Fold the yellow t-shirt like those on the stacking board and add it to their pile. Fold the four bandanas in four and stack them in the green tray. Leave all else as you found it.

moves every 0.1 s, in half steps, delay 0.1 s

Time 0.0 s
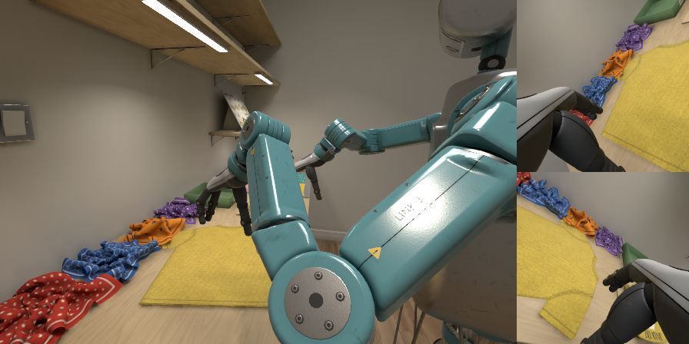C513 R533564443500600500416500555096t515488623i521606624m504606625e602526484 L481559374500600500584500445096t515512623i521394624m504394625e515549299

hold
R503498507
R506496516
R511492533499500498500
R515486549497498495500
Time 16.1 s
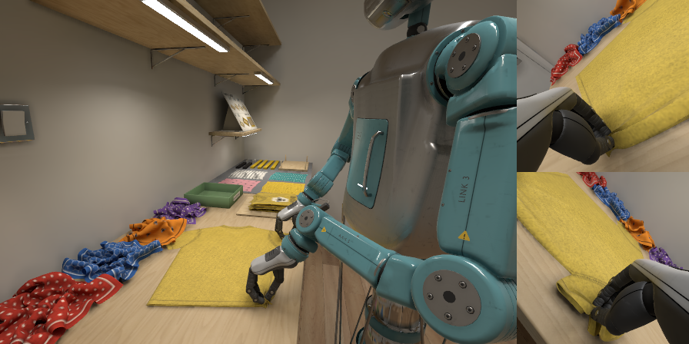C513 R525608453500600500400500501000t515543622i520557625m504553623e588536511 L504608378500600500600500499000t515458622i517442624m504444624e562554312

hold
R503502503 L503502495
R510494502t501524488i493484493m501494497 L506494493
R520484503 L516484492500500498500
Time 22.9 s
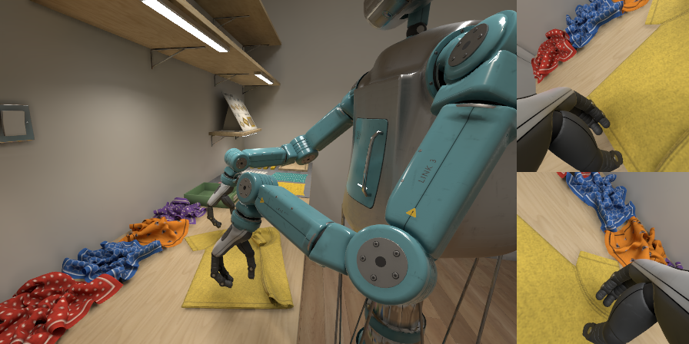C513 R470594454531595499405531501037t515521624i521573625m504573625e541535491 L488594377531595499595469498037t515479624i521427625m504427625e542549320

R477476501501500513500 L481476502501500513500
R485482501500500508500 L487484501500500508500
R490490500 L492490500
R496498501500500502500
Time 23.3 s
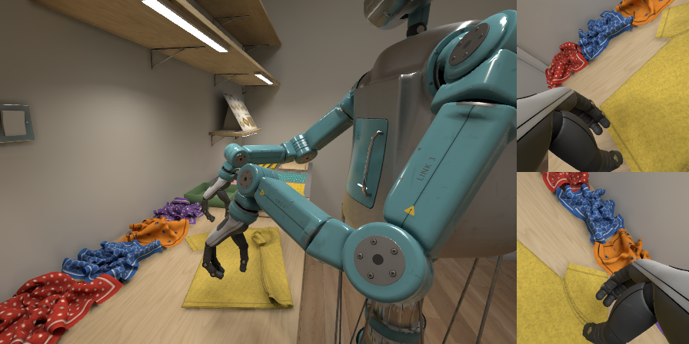C513 R465589454522598500402522502037t515521624i521573625m504573625e541534491 L483589377522598499598478498037t515479624i521427625m504427625e541548319

hold
hold
hold
R511500498 L506500499
R523500497 L513500499
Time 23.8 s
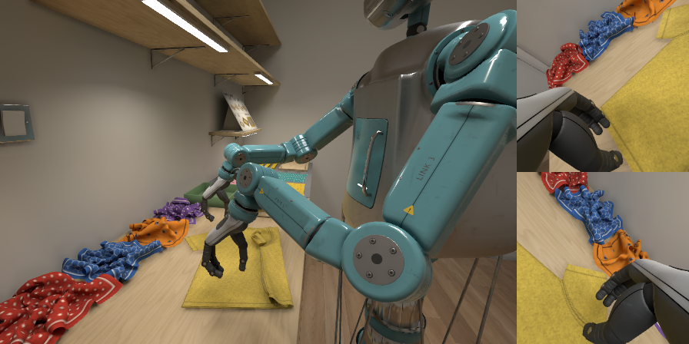C513 R464589454521598500402521501037t515521624i521573625m504573625e541534491 L483589377522598499598478498037t515479624i521427625m504427625e540548319

R540500497500500502500 L523500497500500502500
R552500498 L533502498
R566500497 L544502498
R577502498502500500500 L548504497501500502500
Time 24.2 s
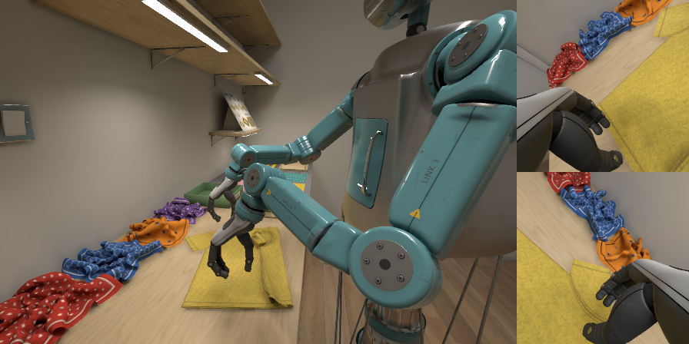C513 R472589453520598499402520501037t515521624i521573625m504573625e546536495 L488589377521598499598479498037t515479624i521427625m504427625e543549318

R583504497 L552504496
R583504495500500502500 L554506496
R583506495 L554508498500498502500
R581508497500500502500 L554512498e531506483
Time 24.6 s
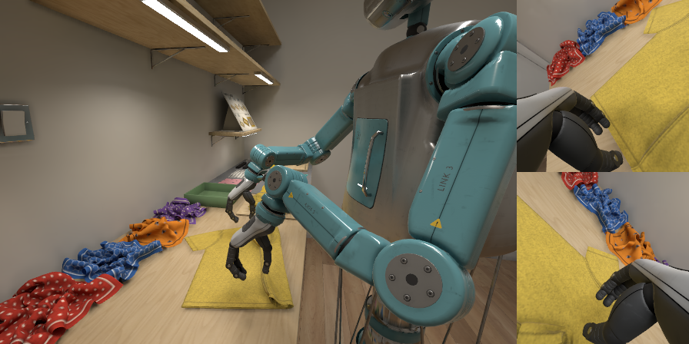C513 R488589453519598500402519502037t515521624i521573625m504573625e557537502 L498590376519598500598481498037t515479624i521427625m504427625e550552314

R581512497 L558514497500500502500
R581516497500500502500e549492526 L558520497
R573530497 L556530499500500502500
R562544498 L549542499
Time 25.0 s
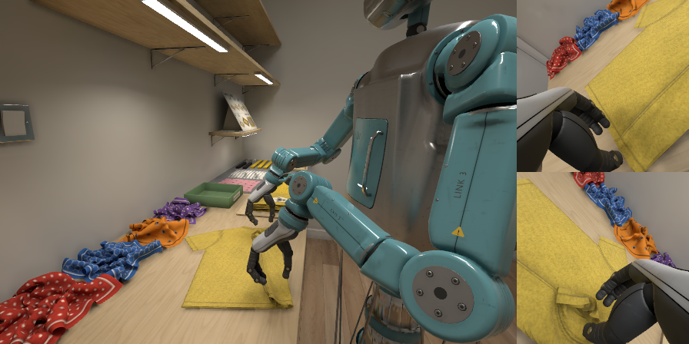C513 R505591452517599500401517502037t515521624i521573625m504573625e569536508 L510593376518598500598482499037t515479624i521427625m504427625e558553311

R544552498 L537548499
R529552499 L525546500
R516542500 L516536500
R510528500 L510524500
